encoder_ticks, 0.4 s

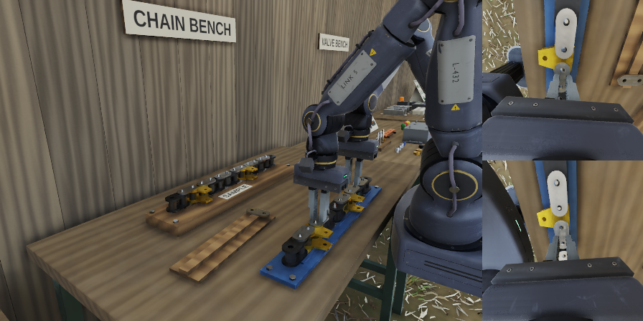R joints -28 38 26 114 -36 54 -12, 300 45 83, 0 0 -100, 100 0 0, 13. L joints 8 6 -2 133 -30 42 103, 300 275 67, 0 0 -100, 100 -1 0, 12. Torso joints 506. Base. Camera 33 902 397, 59 -76 -28, -79 -61 -2
1732,2479,2340,3342,1641,2660,1907,13,2135,2113,2028,3556,1705,2529,3216,12,506,0,0,2048

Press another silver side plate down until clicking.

1730,2480,2340,3345,1641,2658,1911,13,2135,2107,2027,3558,1707,2531,3217,12,506,0,0,2048
